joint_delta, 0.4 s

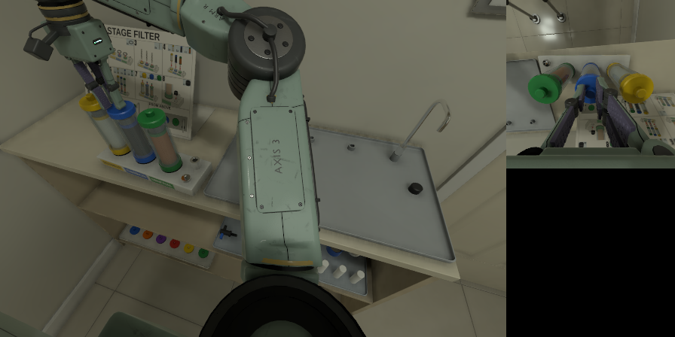R joints -13 119 -81 73 -64 106 -84, 541 447 1070, 0 0 -100, 7 100 0, 17. Torso joints 602. Base. Head 18 49. Camera 230 24 1328, 62 20 -75, 31 -95 0

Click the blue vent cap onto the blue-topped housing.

R504492496513496490504491 B500500500 E500500
